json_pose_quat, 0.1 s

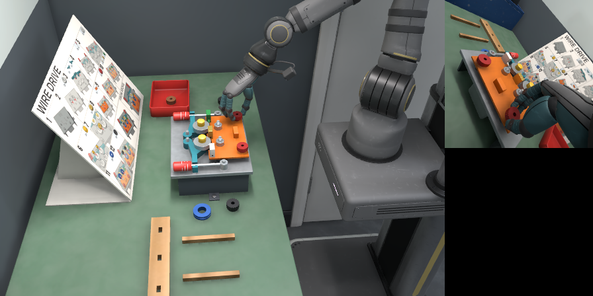R 400 -44 929, 0 -1 -100, 93 36 0, 18, tips 12 23 104, 20 54 106, 6 54 106. Base. Camera 507 832 1583, -6 -75 -66, -100 8 0
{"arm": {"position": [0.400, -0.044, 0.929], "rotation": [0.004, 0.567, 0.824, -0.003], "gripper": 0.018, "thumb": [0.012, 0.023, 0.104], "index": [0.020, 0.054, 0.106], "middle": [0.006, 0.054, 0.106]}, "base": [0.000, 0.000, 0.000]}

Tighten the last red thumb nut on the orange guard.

{"arm": {"position": [0.400, -0.044, 0.926], "rotation": [0.000, 0.752, 0.660, 0.000], "gripper": 0.003, "thumb": [0.015, 0.044, 0.097], "index": [0.018, 0.043, 0.102], "middle": [0.005, 0.043, 0.101]}}
